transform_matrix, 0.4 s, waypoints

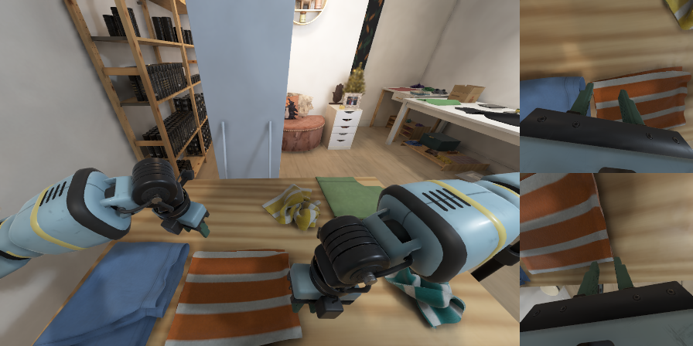R 348 -106 371, 0 18 -98, -1 -98 -18, 28. L 521 152 410, 23 -11 -97, -38 -92 2, 46. Base. Head -3 34. Camera 210 -5 806, 82 -4 -57, -5 -100 0
right matrix: 1.000 -0.010 0.001 0.348 -0.010 -0.984 0.176 -0.106 -0.001 -0.176 -0.984 0.371; gripper: 0.028
left matrix: 0.894 -0.384 0.231 0.521 -0.367 -0.923 -0.115 0.152 0.257 0.018 -0.966 0.410; gripper: 0.046
base: 0.000 0.000 0.000
head: -0.051 0.602

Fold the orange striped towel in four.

right matrix: 1.000 -0.011 0.002 0.342 -0.011 -0.986 0.167 -0.103 0.000 -0.167 -0.986 0.362; gripper: 0.050
left matrix: 0.936 -0.297 0.189 0.517 -0.295 -0.955 -0.042 0.092 0.193 -0.016 -0.981 0.392; gripper: 0.050
